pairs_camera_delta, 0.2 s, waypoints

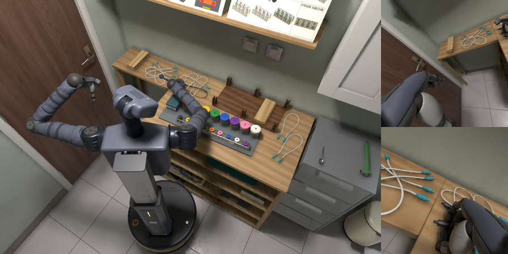R -101 -289 1864, -14 39 91, 54 -74 40, 10, tips 18 29 106, 18 65 108, 6 43 74, -10 41 66, -21 39 60. L -550 -201 1457, 3 58 81, 0 81 -58, 96, tips 15 12 123, 21 -106 124, 4 -106 125, -13 -107 122, -28 -104 102. Base. Camera 2204, -3 -58 -81

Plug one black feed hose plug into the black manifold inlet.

R: position x=+1 y=+0 z=+0 grip=-3 thumb thumb_x=+0 thumb_y=+3 thumb_z=+1 index index_x=+1 index_y=-4 index_z=+0 middle middle_x=+0 middle_y=+0 middle_z=+1 ring ring_x=-1 ring_y=+0 ring_z=+0 little little_x=+0 little_y=+0 little_z=+0 | L: position x=+0 y=+0 z=+0
